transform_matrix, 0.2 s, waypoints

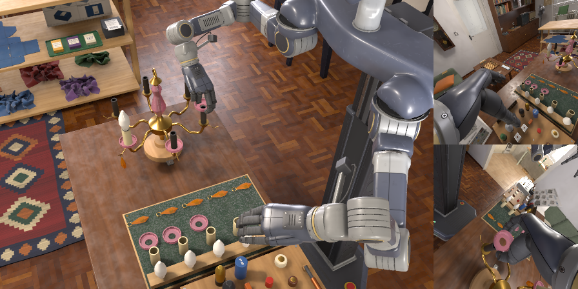R 348 -296 238, 1 0 -100, -9 100 0, 49, tips 15 14 124, 24 78 125, 6 79 125, -10 42 56, -22 42 51. L 486 309 433, -7 -41 -91, -85 50 -16, 96, tips 15 12 123, 21 -106 124, 4 -106 125, -13 -107 122, -28 -104 102. Base. Camera 830 738 1217, -32 -62 -72, -89 45 0
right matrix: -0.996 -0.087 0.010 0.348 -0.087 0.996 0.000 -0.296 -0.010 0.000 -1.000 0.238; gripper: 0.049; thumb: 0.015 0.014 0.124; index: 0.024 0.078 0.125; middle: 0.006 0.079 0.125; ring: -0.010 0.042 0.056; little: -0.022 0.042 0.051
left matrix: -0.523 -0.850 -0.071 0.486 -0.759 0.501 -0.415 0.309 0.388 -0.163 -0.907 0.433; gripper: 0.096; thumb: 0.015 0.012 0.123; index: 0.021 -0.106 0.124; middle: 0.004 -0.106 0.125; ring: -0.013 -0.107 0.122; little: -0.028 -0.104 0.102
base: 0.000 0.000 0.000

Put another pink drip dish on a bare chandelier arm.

right matrix: -0.995 -0.100 0.000 0.343 -0.100 0.995 -0.004 -0.309 0.000 -0.004 -1.000 0.229; gripper: 0.034; thumb: 0.015 0.029 0.122; index: 0.023 0.071 0.125; middle: 0.006 0.071 0.123; ring: -0.011 0.042 0.057; little: -0.021 0.041 0.052
left matrix: -0.522 -0.850 -0.071 0.486 -0.759 0.501 -0.415 0.309 0.388 -0.163 -0.907 0.432
